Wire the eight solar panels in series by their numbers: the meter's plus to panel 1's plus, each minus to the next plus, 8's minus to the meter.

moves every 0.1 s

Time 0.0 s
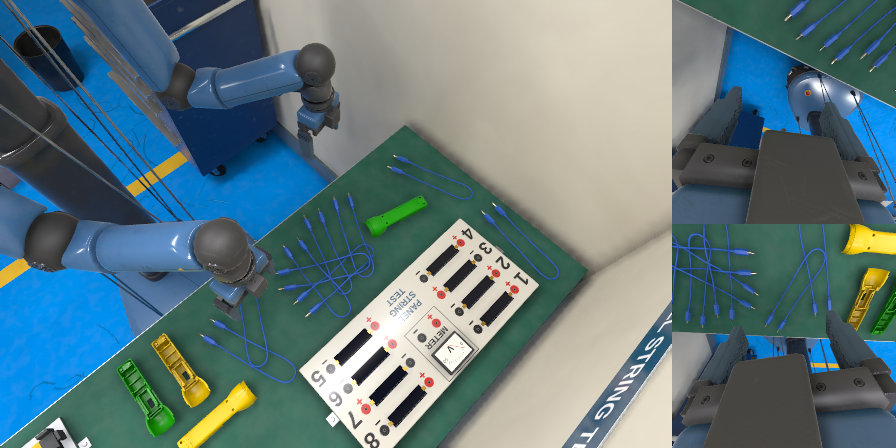C564 R461695307500600500446500416094e385658318 L492703403500600500446500416094e416669413

R500500500500500500460
R495508503501499501460 L500502500500499499500
R487521507504498504460 L500505501500498499500
R476536512506498508500 L500508502500496499500
R467547516508498512500 L501511503500495499500
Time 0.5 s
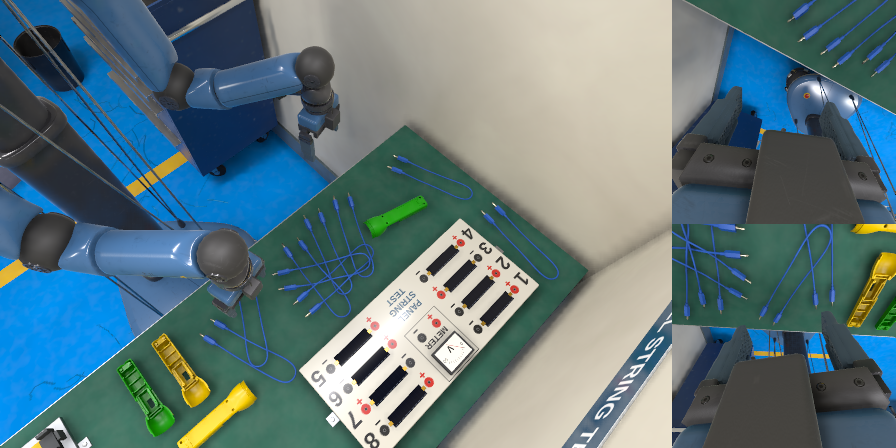C564 R454707311491599507448501415077e382660319 L492706403501600500450501414094e415669413

R461551519510497515460 L500512503500494500500
R458551520511498516464 L500512503500494500500
R462543518510499514500 L500510502500495501500
R470533514508499510500 L500508502500496501500
R482520509505500506500 L500505501
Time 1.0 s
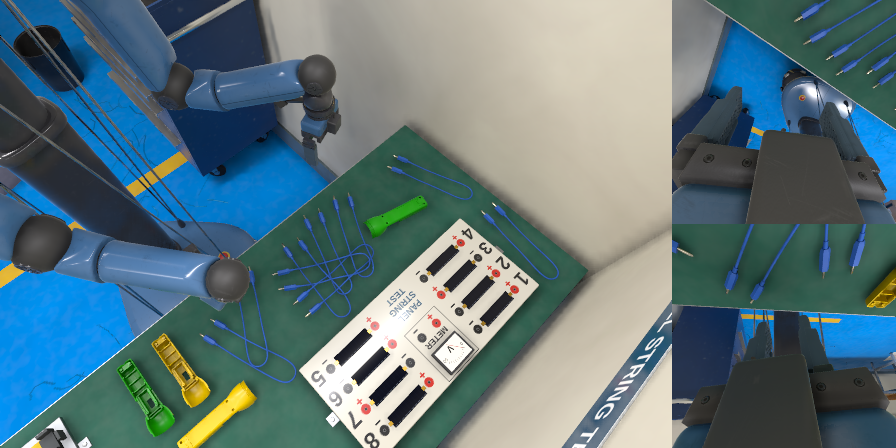C564 R434730321467592523450504413034e376663319 L492712405500600500458500409094e414669413

R492508503 L500502501500499500500
L500500500
R500499500
hold
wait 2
B503499500
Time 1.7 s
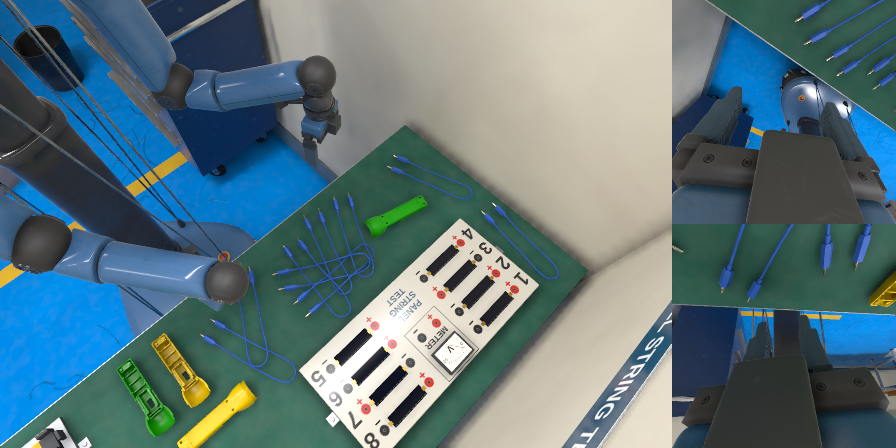C564 R434731321466591524450504414034e376663319 L492712405500600500458500409094e414669413

B509497500
B516494500
B521492500
B525490500
B529489500
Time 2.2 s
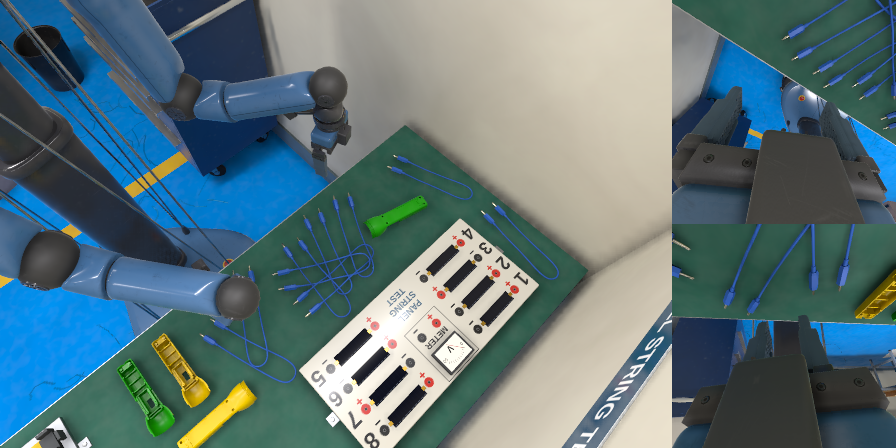C564 R440731312466591524450504414034e381663311 L499712396500600500458500409094e420669406

B532488500
B533488500
B534487500
B534487499
B533488499
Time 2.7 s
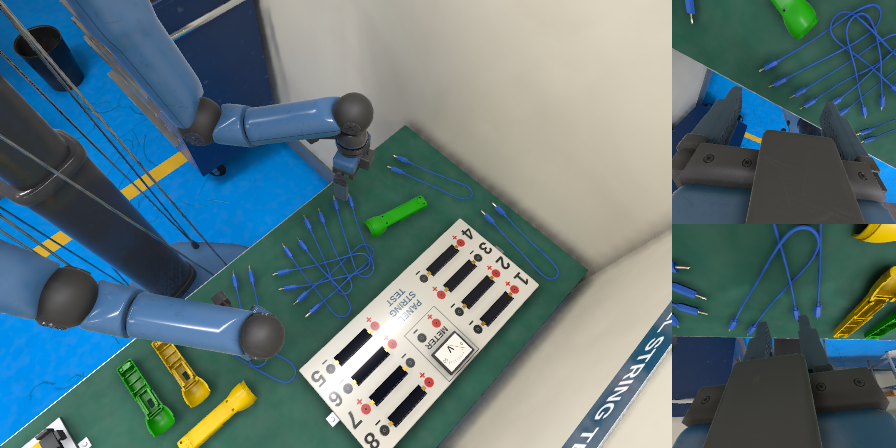C564 R452731296466591524450504414034e393663295 L511712379500600500458500409094e432669390

B531489500
B527490500
B523491500
B518493500
B513495500
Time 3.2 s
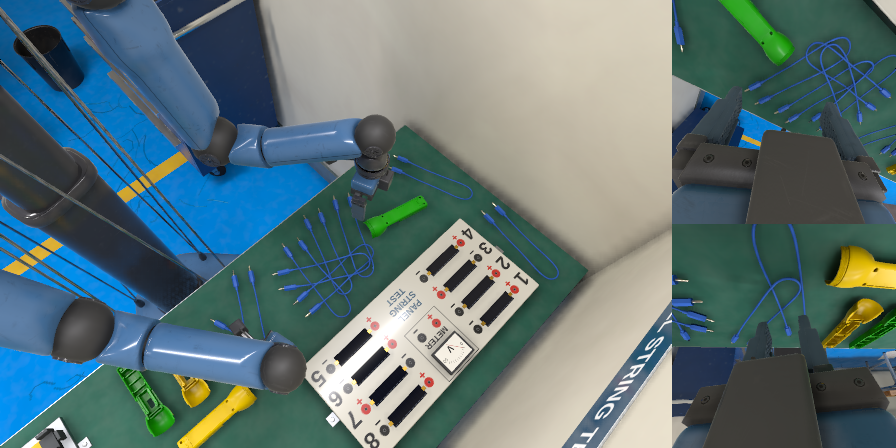C564 R461731284466591524450504414034e402663283 L520712368500600500458500409094e441669378

B507497500
hold
hold
hold
hold
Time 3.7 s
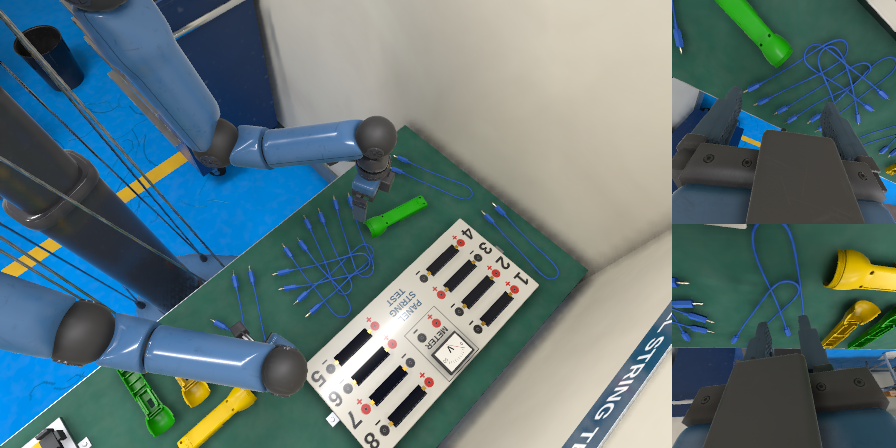C564 R461731284466591524450504414034e403663282 L520712367500600500458500409094e442669376

hold
hold
R489506503503500505500 L501502500500499500500
R476512508505499510500 L500505501500498500500
R464517511507499515500 L500507502500496500500
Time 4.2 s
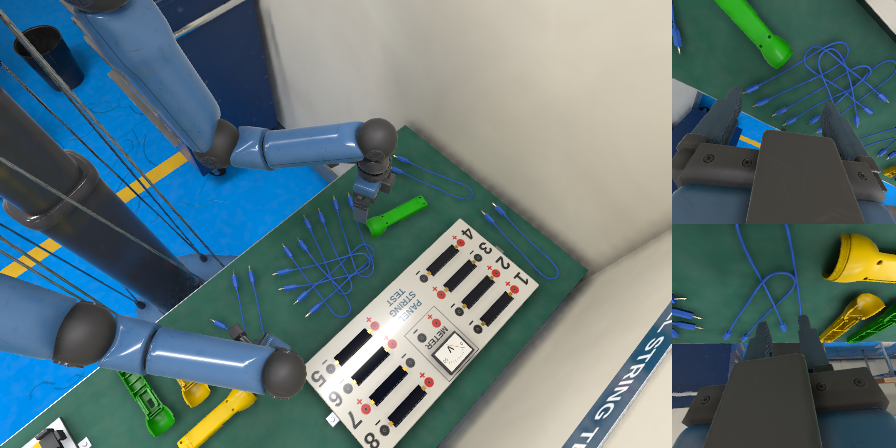C564 R454735286457586528450503413034e403663282 L520714367500600500460500408094e442669376

R456520514509500518500 L500508503500496500500
R453519515510500519500 L501509503500496500500
R453516515509500518500 L501509503500495500500
R460512513507499514500 L501508502500496500500
R469507511505498510500 L500506501500497500500
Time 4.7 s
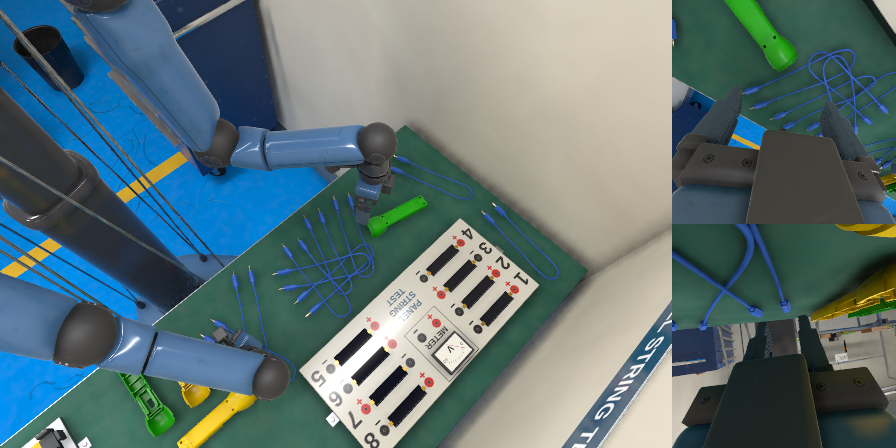C564 R430744294433563540450501413034e404663281 L521719369500600500468500405094e442669376

R480503507502499507500 L500503501
R489502504501499504500
L500500500
R500500500500500500500
hold
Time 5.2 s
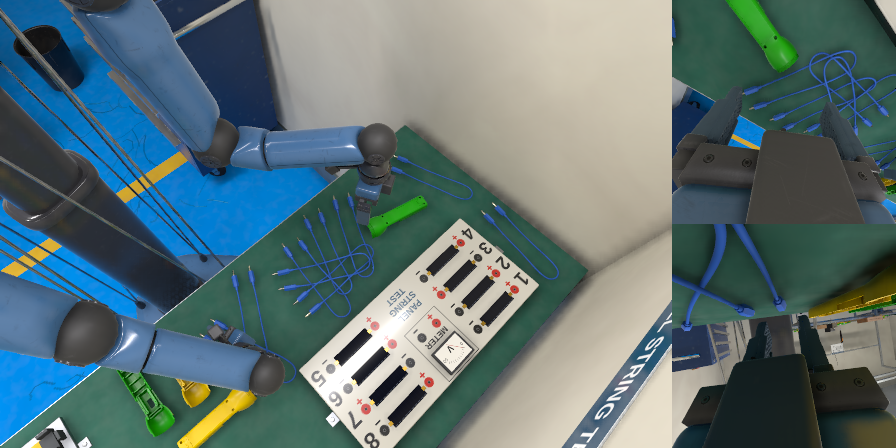C564 R426745295429558540451500413034e404663282 L521719369500600500469500405094e442669376

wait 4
L499499501
hold
hold
L500500500
hold
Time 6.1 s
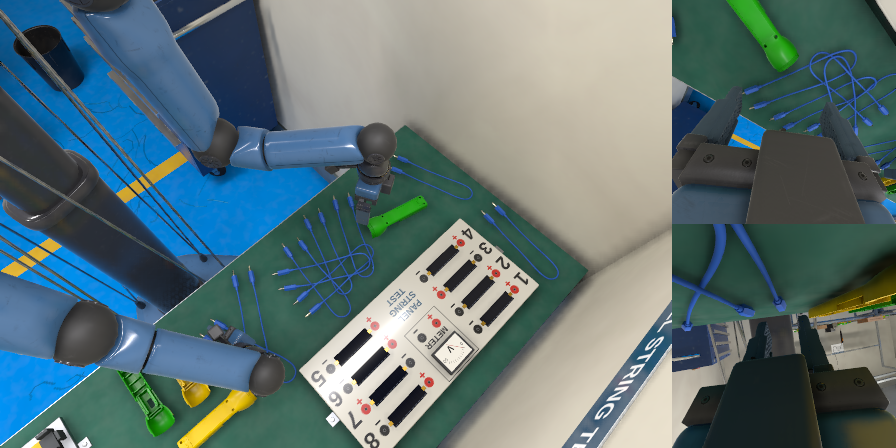C564 R426745295429559540451500413034e404663282 L521719369500600500468500405094e441669376

R500504501498500497493
R500513501495500492500
R499516501495500492500
R499511500
R500506500
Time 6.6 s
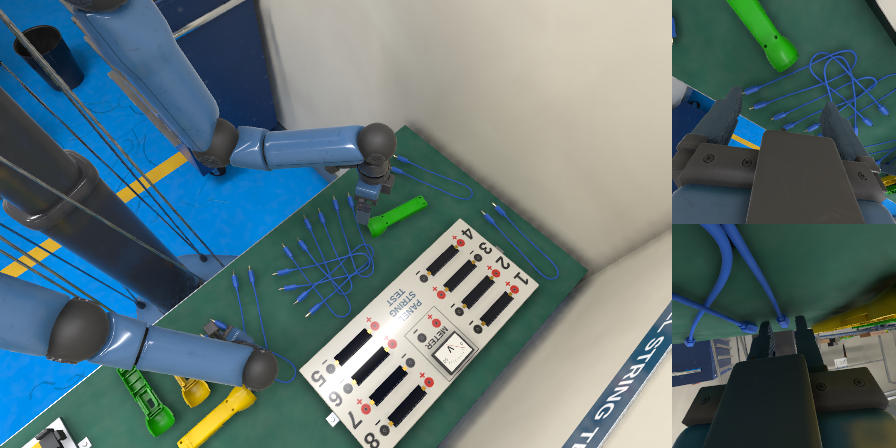C564 R426750295435567536451500413027e400665283 L521719369500600500469500405094e441669376

hold
R501500500500500499500
R500500500500500499473
hold
hold
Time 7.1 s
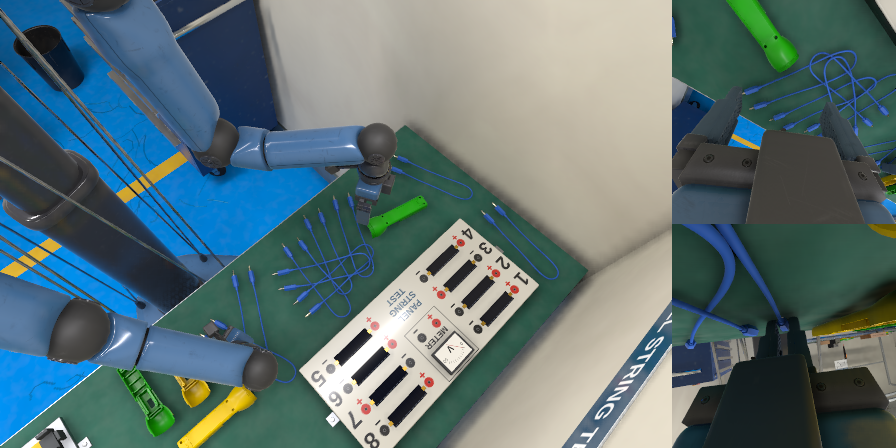C564 R426751295435567536451500413012e400665283 L521719369500600500469500405094e441669376

hold
hold
hold
R500491500
R502481500500501500500
R510477500501509496500
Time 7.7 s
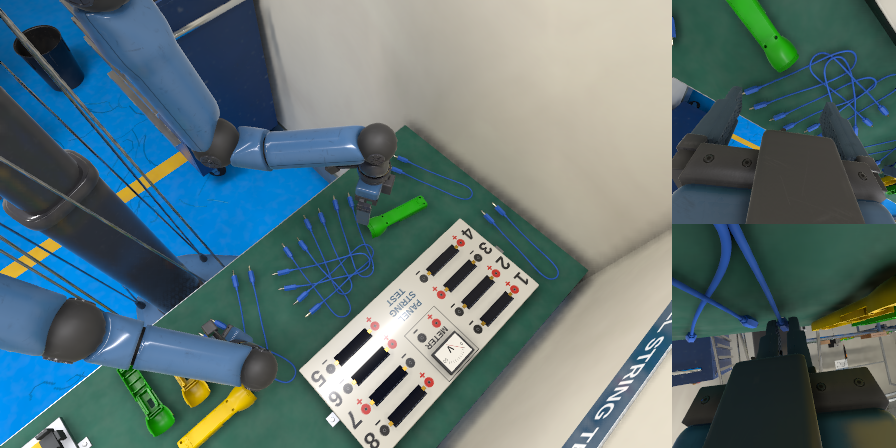C564 R427747295436567537450500413012e396666283 L521719369500600500468500405094e441669376

R520476500501519493500
R528473499503528491500
R534469497505533490500
R537462496508535492500
R539454496511534494500
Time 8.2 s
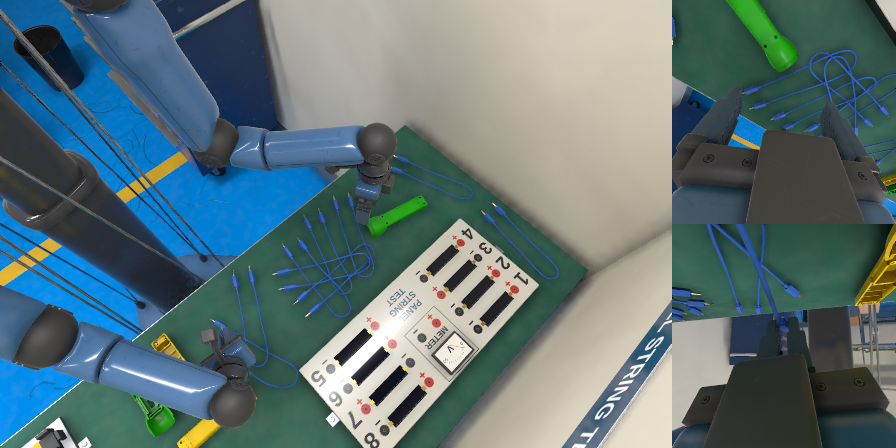C564 R440733295469572562419513444012e384669281 L521719369500600500468500405094e441669376

R539446496514531497500
R537441497517527500500
R535438497518522502500
R532436496518517503500
R530435495516514502500
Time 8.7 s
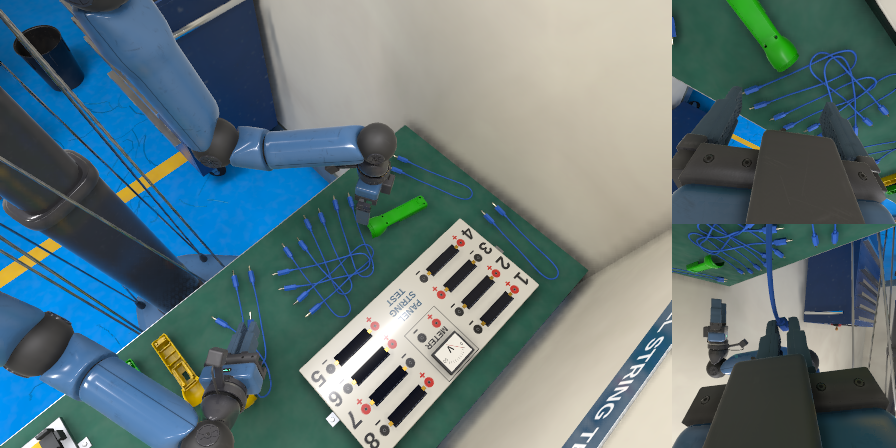C564 R462698292510549587403522499012e385669278 L521719369500600500469500405094e441669376

R528435495515512502500
R526435496514510502500
R524433495513510501500
R523433495513509501500
R523433496514508502500
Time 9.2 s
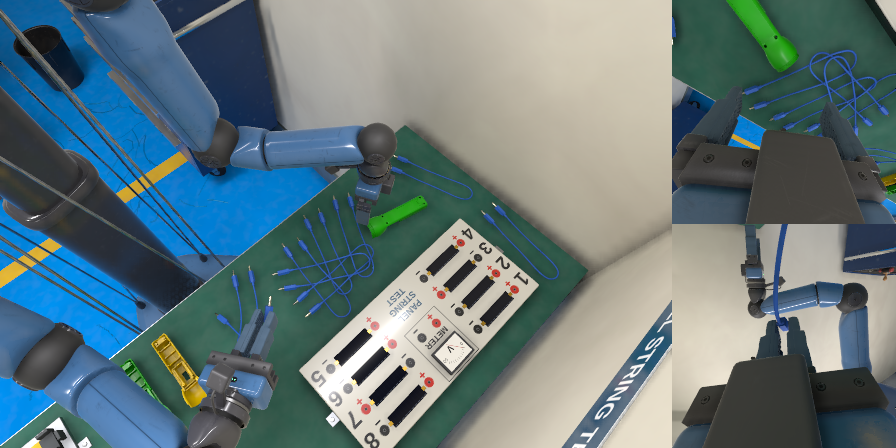C564 R475662289527527592404517523012e392666273 L521719369500600500468500405094e441669376

R523432496515507503500
R521434496516506504500
R517444496515505504500
R513456497512503503500
R508472498508501502500
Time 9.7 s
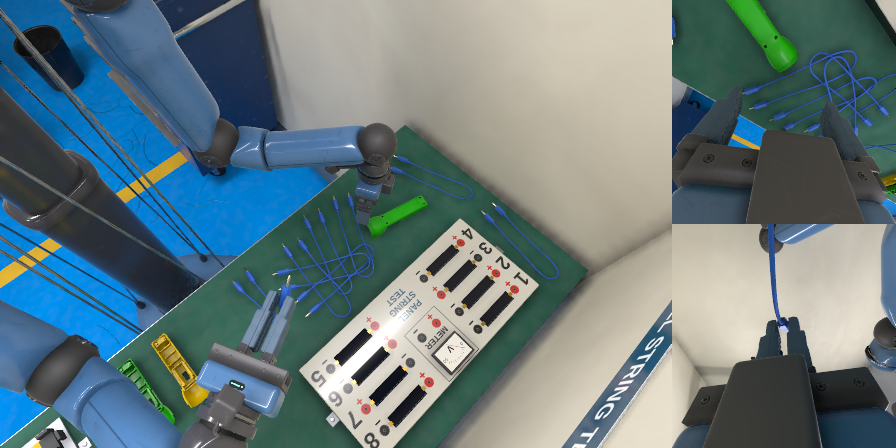C564 R485631287535505594406503535012e402662268 L521719369500600500468500405094e441669376

R504485499505500501500
R502494500
hold
hold
hold
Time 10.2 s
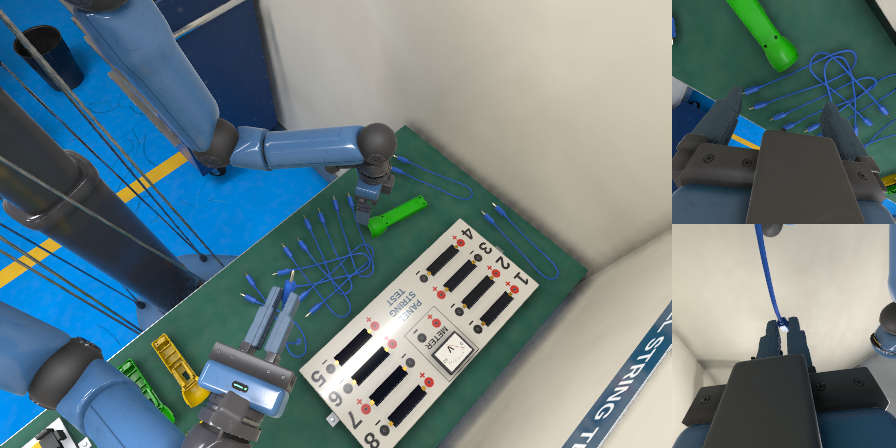C564 R487627287535501594406500535012e403661267 L521719369500600500468500405094e441669376

hold
hold
R499499500
hold
hold
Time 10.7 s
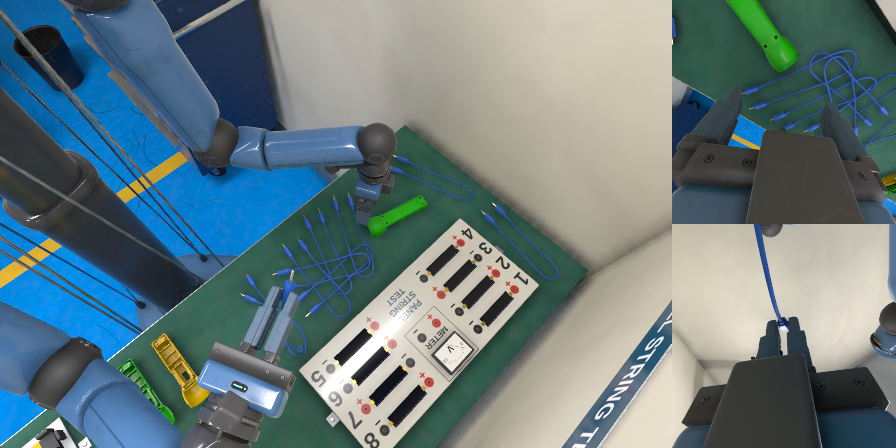C564 R486627287535501594406501535012e403661267 L521719369500600500469500405094e441669376

hold
hold
hold
hold
hold
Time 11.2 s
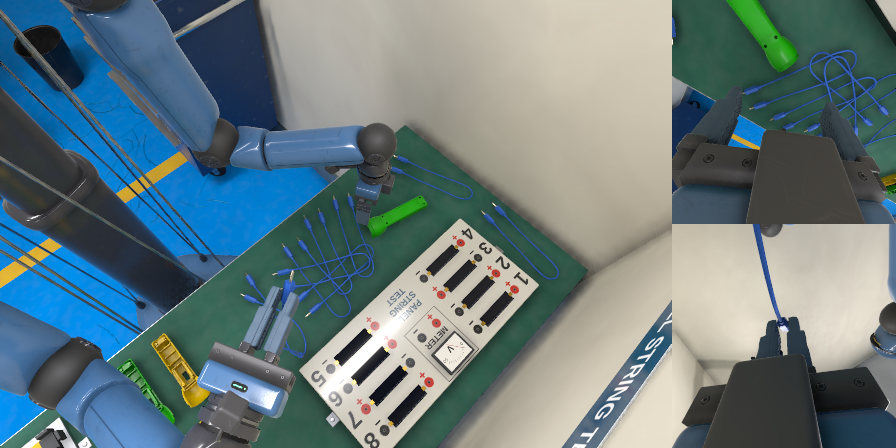C564 R486627287535501594406501535012e403661267 L521719369500600500469500405094e441669376

hold
hold
hold
hold
hold
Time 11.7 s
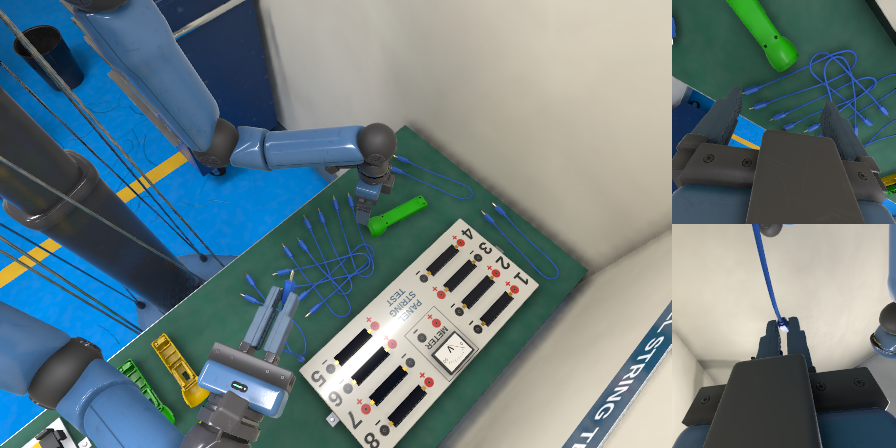C564 R486627287535501594406501535012e403661267 L521719369500600500469500405094e441669376

hold
hold
hold
hold
hold
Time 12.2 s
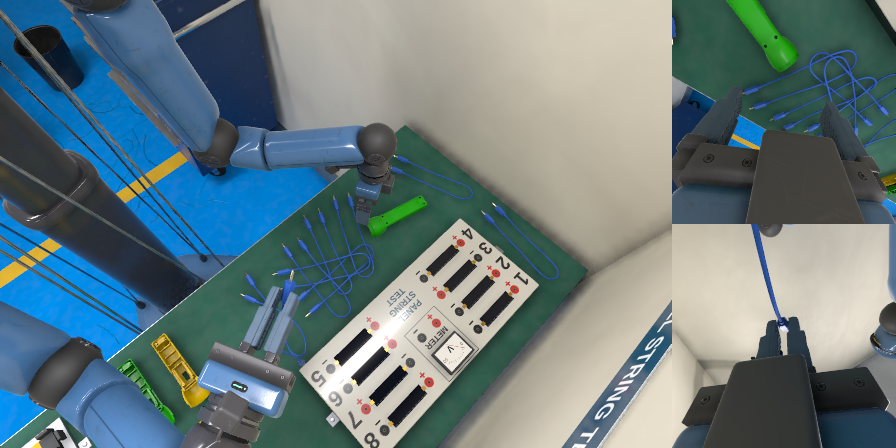C564 R486627287535501594406501535012e403661267 L521719369500600500469500405094e441669376

hold
hold
hold
hold
hold
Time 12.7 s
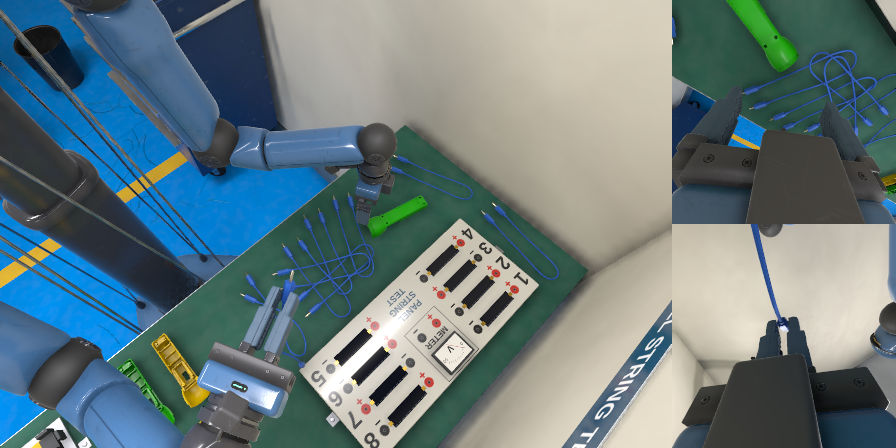C564 R486627287535501594406501535012e403661267 L521719369500600500469500405094e441669376

hold
hold
hold
hold
hold
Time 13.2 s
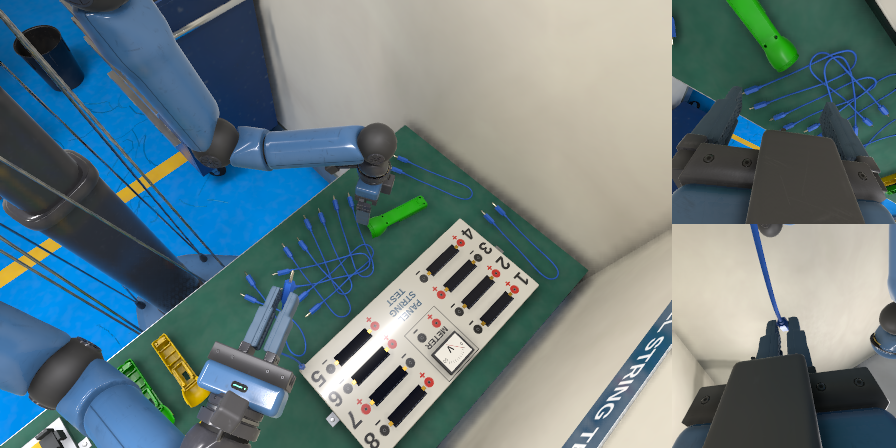C564 R486627287535501594406501535012e403661267 L521719369500600500469500405094e441669376

hold
hold
hold
hold
hold
hold
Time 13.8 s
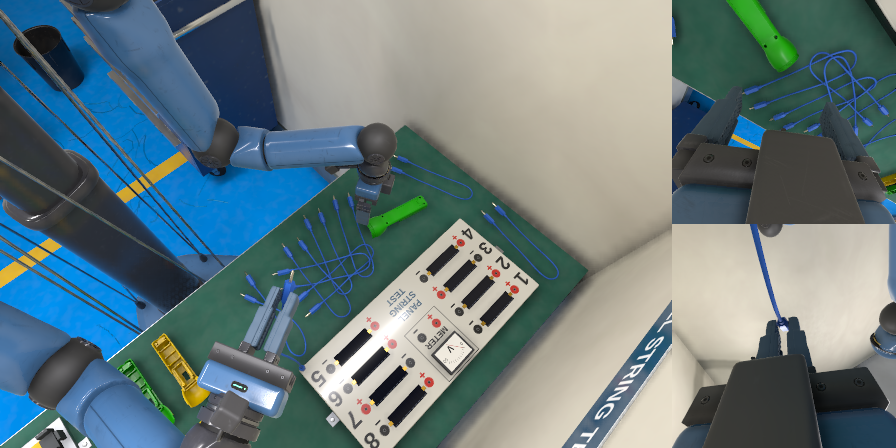C564 R486627287535501594406501535012e403661267 L521719369500600500469500405094e441669376

hold
hold
L499500499501501500460
R500499501499501500500 L498500497502503500460
R501498501498501500500 L496501496504504501460
R501497501498501500500 L495501495505506501460
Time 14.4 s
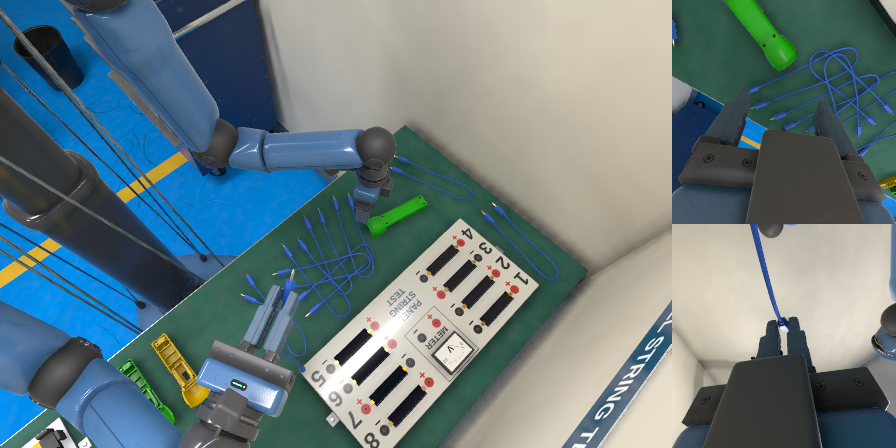C564 R487627287536503593407501536012e403661267 L520719368500600503465503406071e441670376

R501496500497501500500 L494501493506508501460
R502495500496502500500 L492501492508510502471
R502494501496503499500 L490502490511513503500
R503494502496503499500 L489502488514516503500
R503494501496503500500 L488502486517518504500
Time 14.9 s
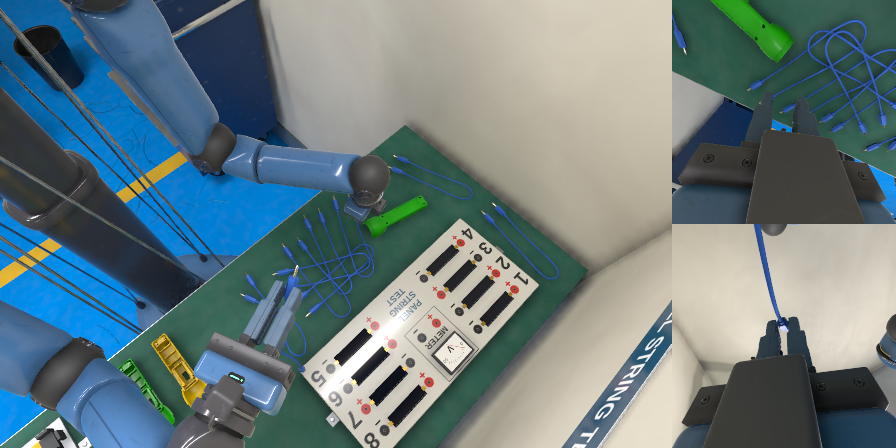C564 R488624288539509591408504539012e405660267 L515720363499598522445518419027e440670374

R504494501496504500500 L487502486520519506500
R504494501496505500500 L485502485522522505500
R504495501497505500500 L484502485524524504500
R504495502498505500500 L483502485525526501500
R504496503498506500500 L482501486524529498500
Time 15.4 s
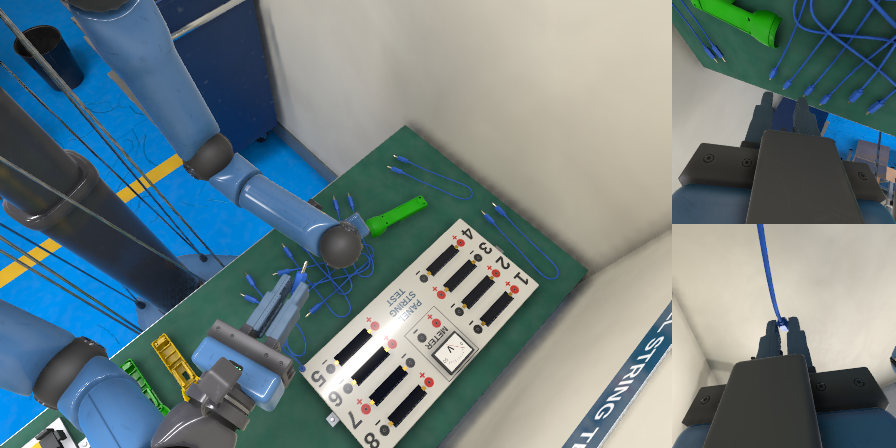C564 R490621288547515587412507547012e406660267 L507722355511579560416540463027e438670369

R504496502498506501500 L482501488520531496500
R503496502498505501500 L484501490516533494500
R503496502498504501500 L487501493511533493500
R503497502498504500500 L489500495507532494500
R504497502498505500500 L490500497504530495500
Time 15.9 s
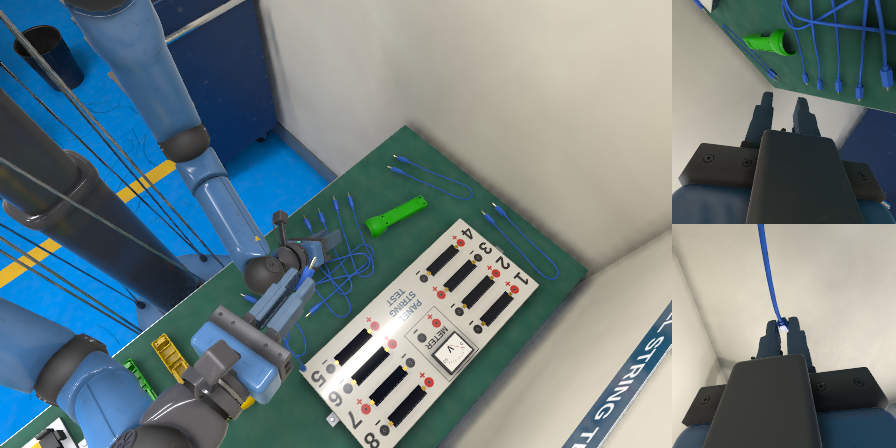C564 R492620289554518582416507554012e406660268 L499722350554558561418551523027e424671381

R504498502499505501500 L491500499500527497500
R504498502499504501500 L492500501497523500500
R503498501498504500500 L493500501495519502500
R503497501498504500500 L494500502494514503500
R503498501499504500500 L495500502494510504500
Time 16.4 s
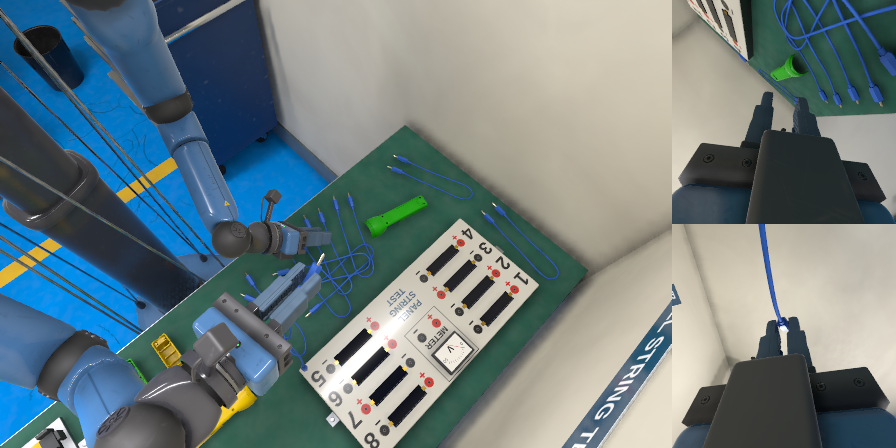C564 R495618290561522576421509561012e406660270 L494722350576559527437555556027e413667402

R502499500500503500500 L497500501494507503500
R501499500500502500500 L498500501495504502500
R501499500 L498500501496502502500
R501499501500501500500 L499499500497502501500
hold
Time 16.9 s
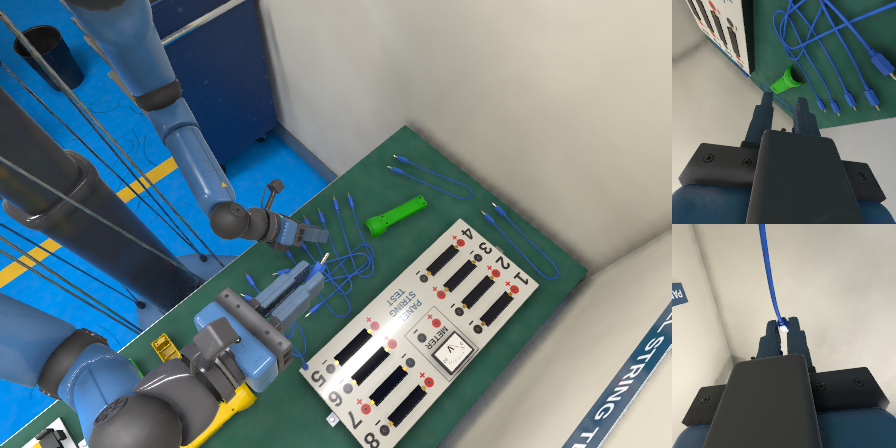C564 R495618290564522573424509564012e405661270 L493722350575564516440557556027e408664407

hold
hold
hold
B498500497
B492497485
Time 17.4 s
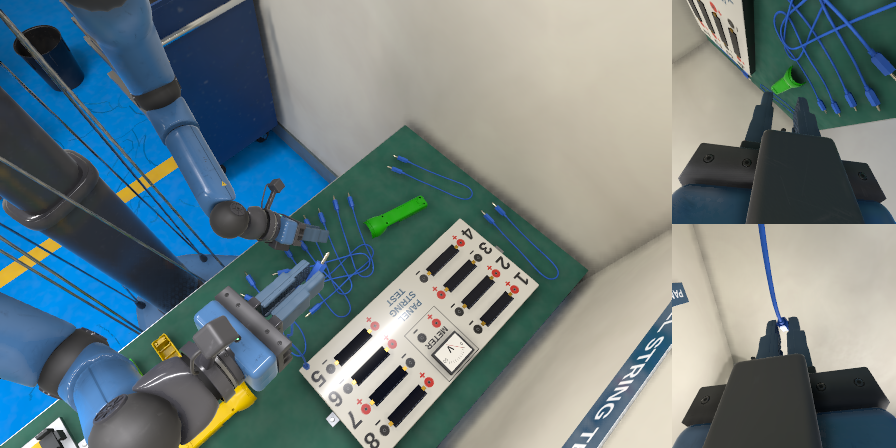C564 R495618290565522573424509564012e405661271 L493722350575564515440557556027e408664407

B484494468
B477492453
L495497500 B471490442
L495497501500500500500 B468489436
B467489435
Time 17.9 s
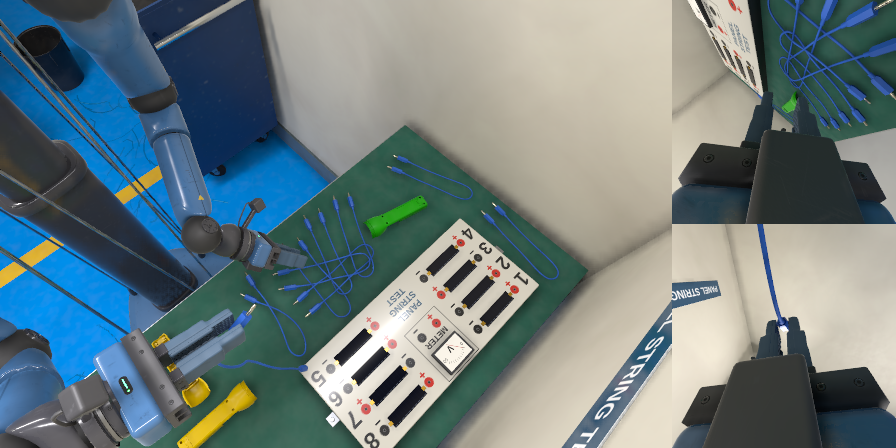C564 R470618273577522560437509577012e378661271 L479722333576564501451557566027e405664404

L500500501 B470490440
B475492450
B483494464
R505501499500500501500 B491497480
R504502498
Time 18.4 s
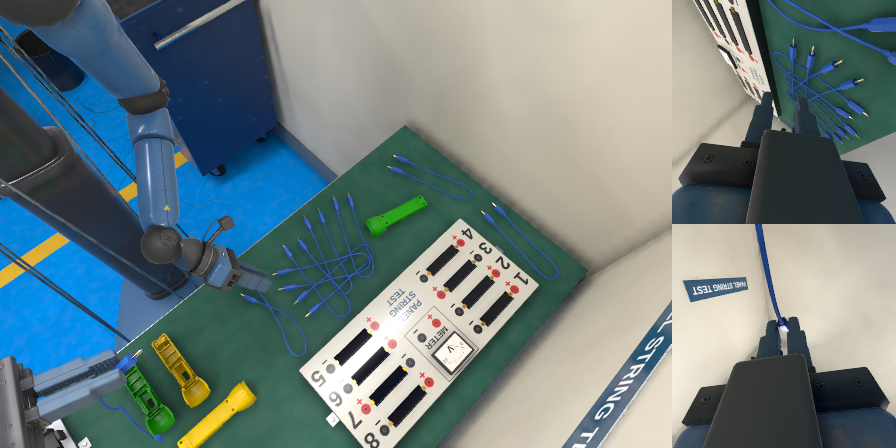C564 R444617264586522546451509587012e354661276 L463721321576564488463557573027e403664403

hold
R503501499
hold
hold
hold
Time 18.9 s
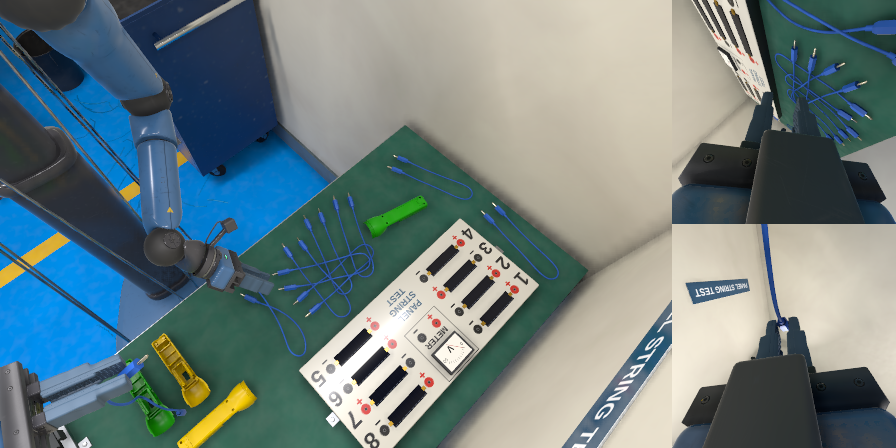C564 R446618263586522547451508587012e354661276 L464722320575565488463557573027e403664403

B500500500
hold
hold
R502501500
R501500502 L500500501501501499500
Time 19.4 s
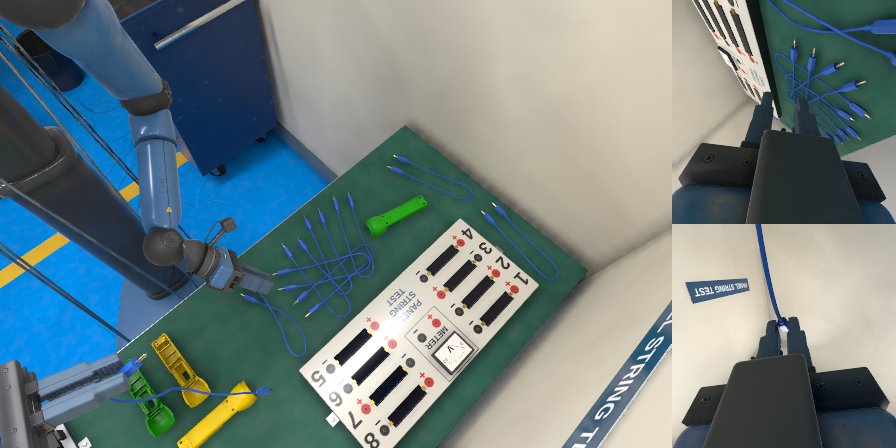C564 R446618263586522547451508587012e354661276 L464722320575565488463557573027e403664403

R501500504 L499500503502502499500
R502500505 L499500504502503499500
R503501506500500501500 L499500504502503498500
R505501507 L500501505503504498500
R508502509501500501500 L500501506505506497500
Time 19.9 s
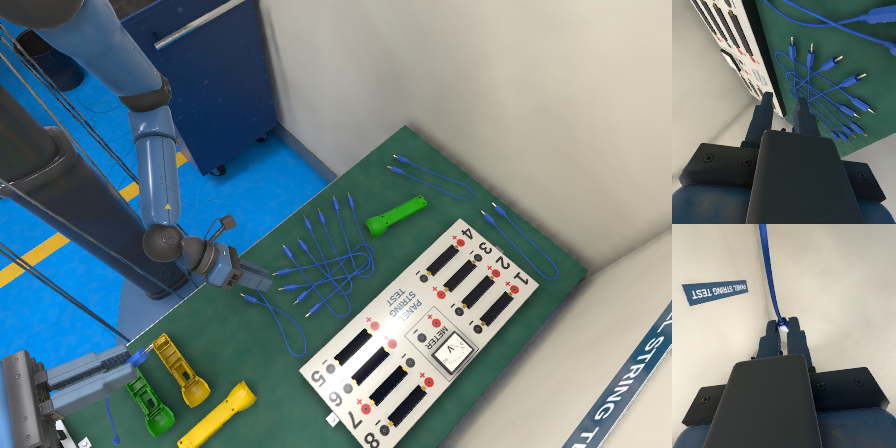C564 R447618266585523547451508587012e355661277 L464722322577563487469555578027e403663405

R509503512501501502500 L500501508506507496500
R510503515501501502500 L499501509507509496500
R511503518 L499502511509510495500
R512503520501501502500 L498502513510511494500
R514504521 L498502514511512494500
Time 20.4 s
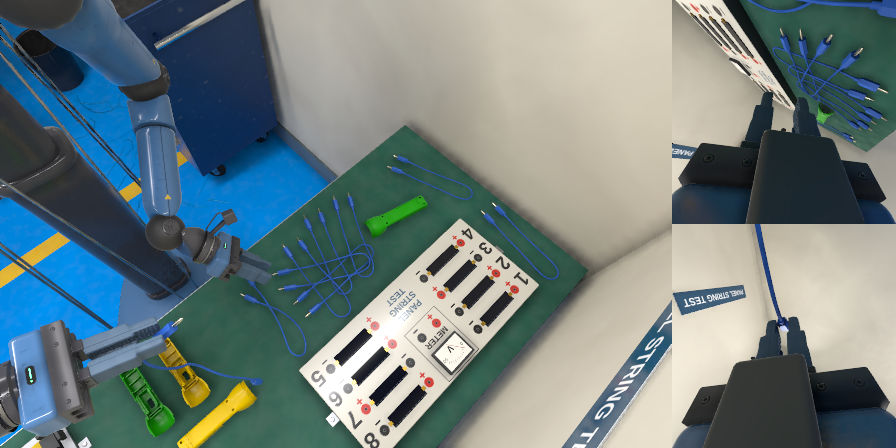C564 R453620275585525546452504587012e357661281 L463723327579558482488544589027e402660411

R515505522501501502500 L499502514512512494500
R515505522501501502500 L498502515512513493500
R514504522500501502500 L498502515512513493500
R513504521500501502500 L498502513512511494500
R512504519501502501500 L498501512511510495500
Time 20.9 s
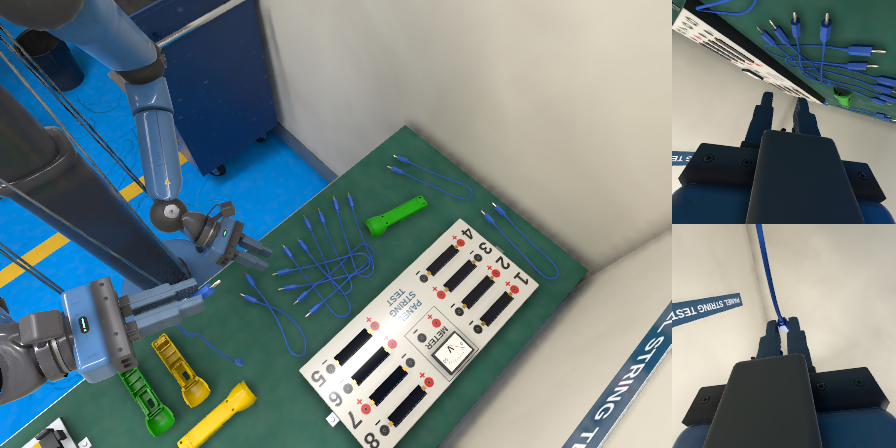C564 R462623287585528545453502588012e360662287 L462724335581553476514522597027e400656418

R511503517501502501500 L497501511510509495500
R509503515500501501500 L498501510508508495500
R508503513 L499501508507507496500
R506502510500501501500 L499501507506505497500
R504501507 L498500504504504498500
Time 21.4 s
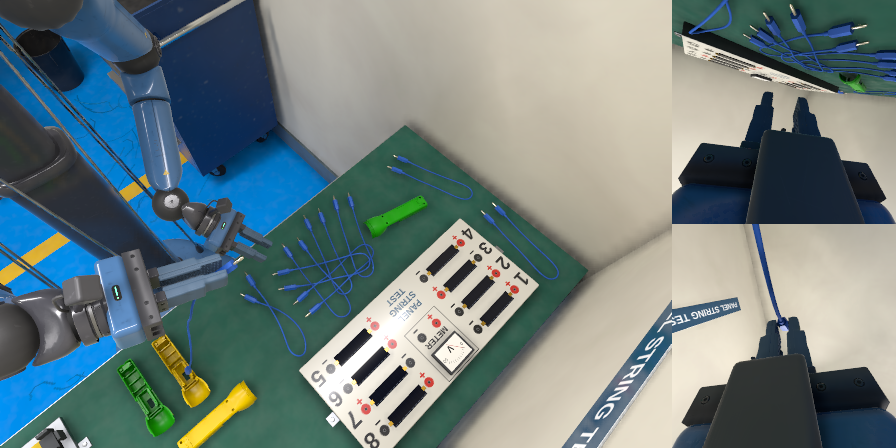C564 R467625294586529543455500589012e361662290 L461725340582550472529505596027e398653422

R503502506 L499500503503503498500
R502504506 L500500503503502499500
R499510506 L500500503502501499500
R496518508 L499500501
R494525510
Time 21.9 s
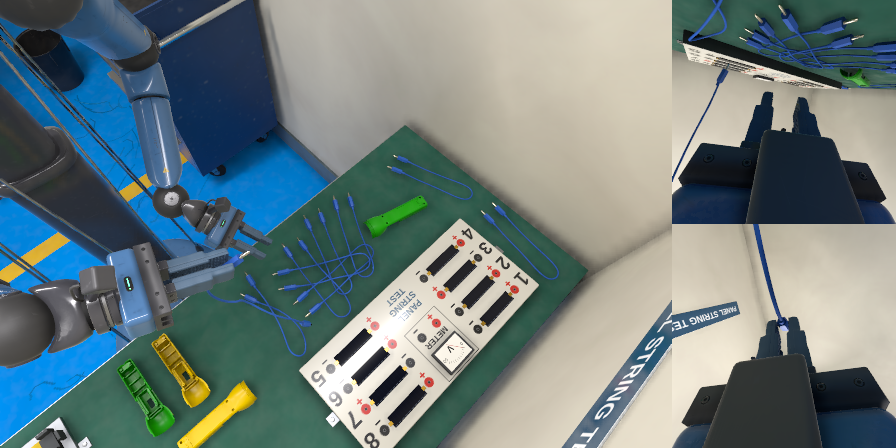C564 R467630298586529542456500590012e358663293 L461725342582550472533500595027e398652423

R492529511
R489532512
R486533515
R482533519
R478532523
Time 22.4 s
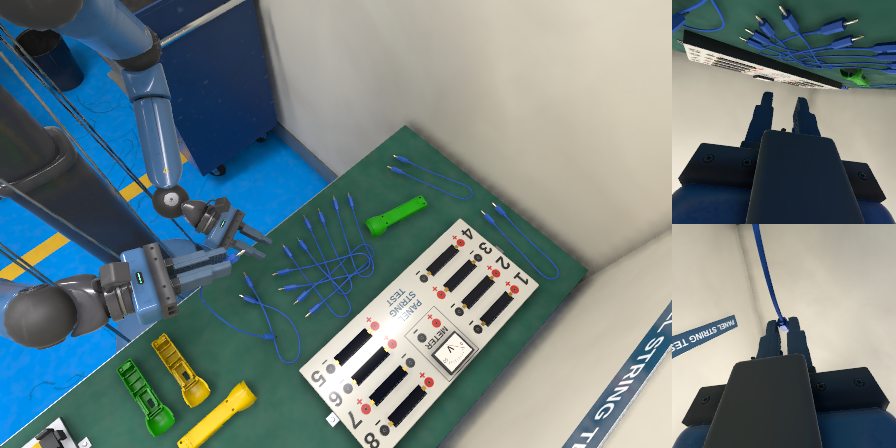C564 R460647306586529542456500590012e342669300 L461725341582550472533500595027e399652423

R476533525
R476533525
R475533525
R475533524
R473532518
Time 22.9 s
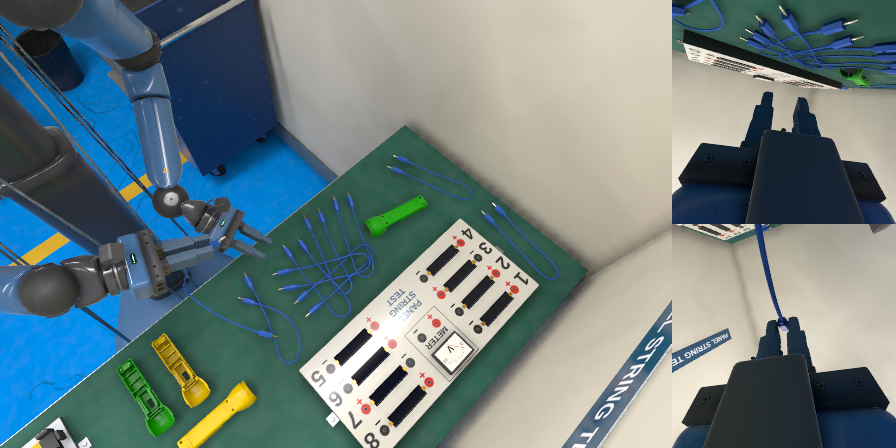C564 R447666320586529542456500590012e320671305 L461725341582549472532500595027e399652423

R470532511
R466531501
R462530491
R460529484500500501500
R459529482
